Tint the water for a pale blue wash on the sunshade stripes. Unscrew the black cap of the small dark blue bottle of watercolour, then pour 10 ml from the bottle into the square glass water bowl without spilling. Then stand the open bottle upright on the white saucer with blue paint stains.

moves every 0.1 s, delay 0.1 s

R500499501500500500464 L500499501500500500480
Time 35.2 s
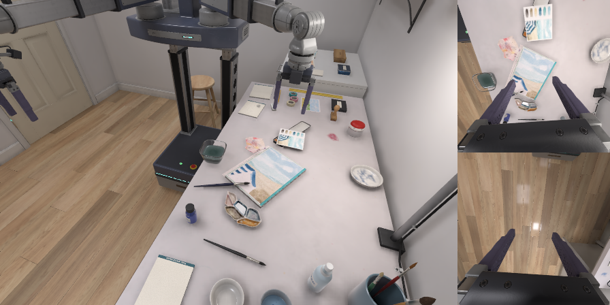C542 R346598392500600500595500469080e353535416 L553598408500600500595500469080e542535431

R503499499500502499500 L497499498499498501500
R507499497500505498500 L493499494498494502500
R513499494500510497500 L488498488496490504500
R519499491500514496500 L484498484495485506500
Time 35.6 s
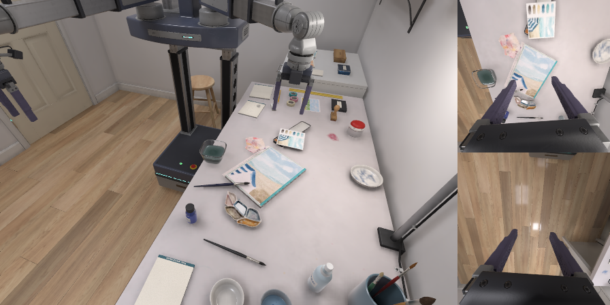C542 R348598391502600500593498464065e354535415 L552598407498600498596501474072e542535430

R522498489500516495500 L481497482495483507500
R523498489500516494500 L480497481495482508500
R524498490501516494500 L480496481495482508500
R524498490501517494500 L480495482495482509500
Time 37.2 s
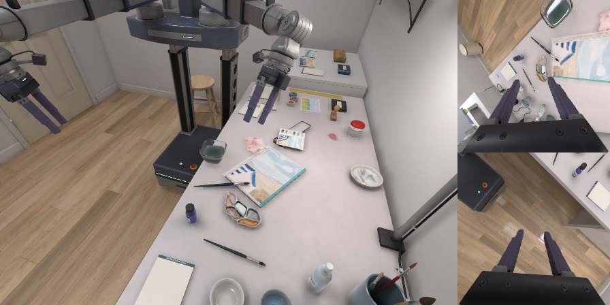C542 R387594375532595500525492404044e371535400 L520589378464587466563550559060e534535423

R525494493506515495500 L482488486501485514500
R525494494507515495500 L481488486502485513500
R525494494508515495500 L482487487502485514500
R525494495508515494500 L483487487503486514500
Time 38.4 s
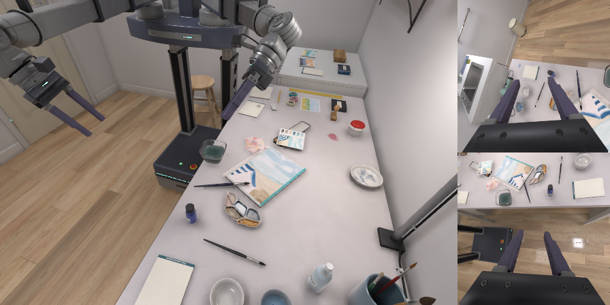C542 R418588368553585506467527410044e386535390 L500575362443564449485553583060e528535418

R524491498511513496500 L486484490506489516500
R524491498511513496500 L487484490506489516500
R525491498511513496500 L486484490506490516500
R524491498512512496500 L486484491506490517500
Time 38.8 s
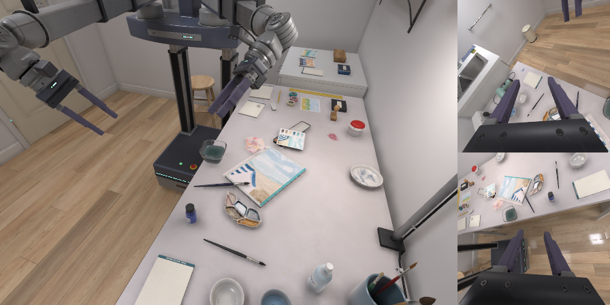C542 R428585366559580509453543423044e392535386 L495570357438555445461540583060e526535416

R523491498512512496500 L487484492507491517500
R524491498512512496500 L488484492507491517500
R524491499513512496500 L488484492507491517500
R523491500513511496500 L489483492507491517500
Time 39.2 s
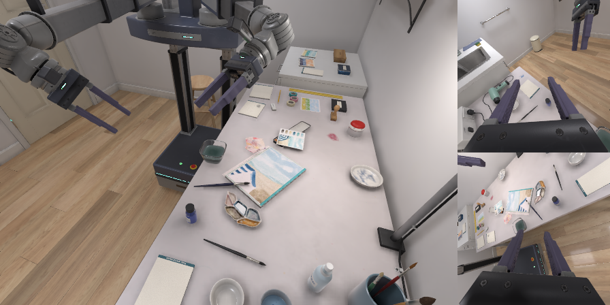C542 R438582365565575512444557440044e397535383 L490564353433546441443520580060e524535414

R520491500511510497500 L490485493506493515500
R516492500509507498500 L492487495505495511500
R509494501506504499500 L495492498503497507500
R503497501
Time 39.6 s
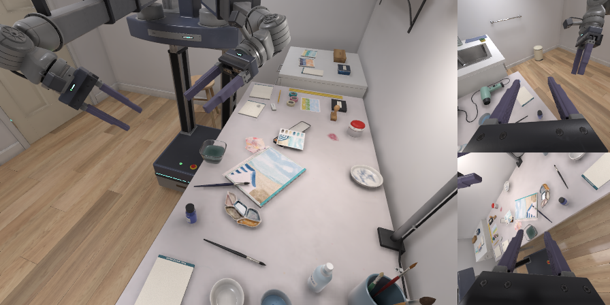C542 R446580365569571515440567457044e402535381 L486559350431538439434501575060e522535413

L499497501
R500498501
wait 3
R499499501 L499499501
R499502501 L499502501
R499506501e500507501 L499506501e500507500
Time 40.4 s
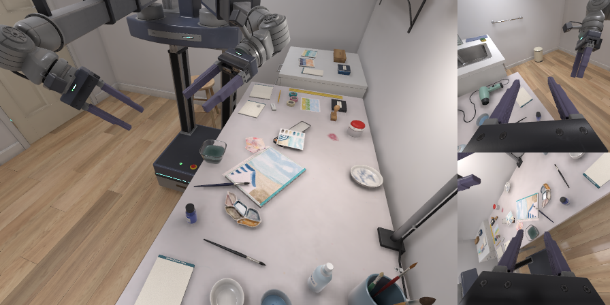C542 R446580365569571515440568458044e403535381 L486559350431537438434500575060e522535413

R499510501e500512501 L499510501e500512500
R499514501e500515501 L499514501e500515500
R499517501e500519501 L500517501e500519500
R499521501e500521501 L500521501e500521500
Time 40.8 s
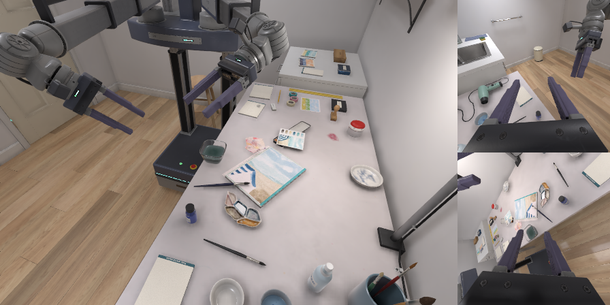C542 R446585365569571515440568458044e403541381 L486564350431538438434500575060e522541413

R500524501e501523501 L500524501e500523500
R500527501e502524501 L499527501e499524499
R500528501e503524501 L499528501e498524499
R499527501e502524501 L499527501e499524500
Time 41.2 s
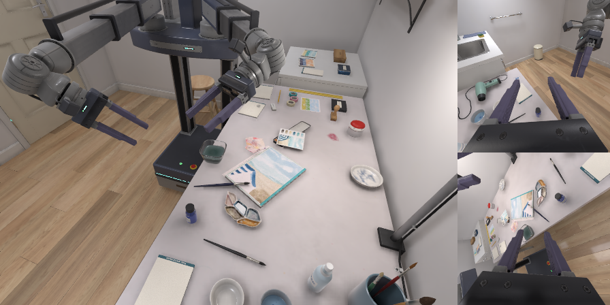C542 R446593365568571515439567458044e403548381 L486573350431538439434500575060e522548413

R499526501e501524501 L499526501e499524500
R499525501e500523501 L499524501e500523500
R499526501e501523501 L500525501e500523500
R499525501e500523501 L500525501e500523500
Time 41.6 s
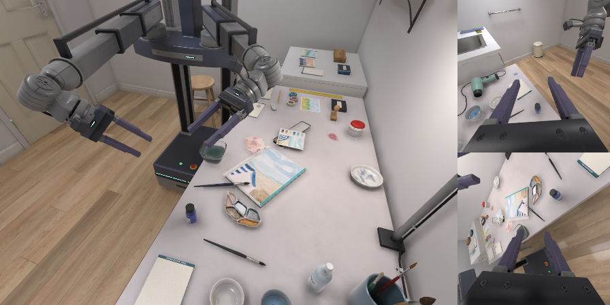C542 R446605365568572515438567458044e404561381 L486585350431539439434500575060e522561413

R500525501e500524501 L500525501e500524500
R500525501e500523501 L499524501e500523500
R499526501e501523501 L499524501e500523500
R499526501e501523501 L499525501e499523500
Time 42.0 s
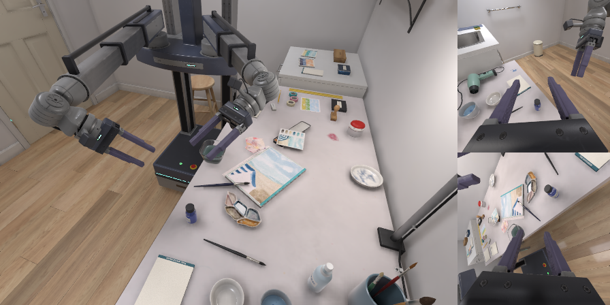C542 R446614365568572515438567458044e404569381 L486593350431539439434500575060e522569413

R499526501e501523501 L499525501e500523500
R500526501e501523501 L500525501e500523500
R500524501e500523500 L500524501e500523500
R500525501e500524500 L500524501e500524500
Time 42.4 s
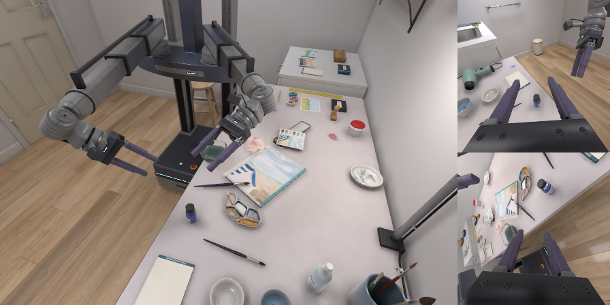C542 R446624365568572515438566458044e404578381 L486603350431539439434500575060e522578413

R499525500e500524500 L499525501e499524500
R499526500e500524500 L499525501e499524500
R499525501e500524501 L499525501e499524500
R499525501e500524501 L500524501e500524500
